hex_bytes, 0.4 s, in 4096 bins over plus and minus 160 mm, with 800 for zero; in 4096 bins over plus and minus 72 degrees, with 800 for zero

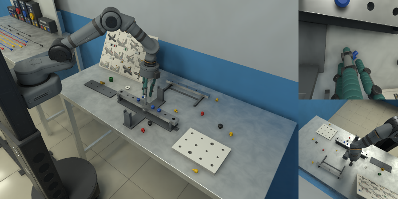R -24 753 1033, -11 99 -1, -97 -11 -20, 31. Base. Camera 777, -1 61 79, 100 1 0

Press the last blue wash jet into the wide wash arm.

7FF7F785180680A802EDC800800800
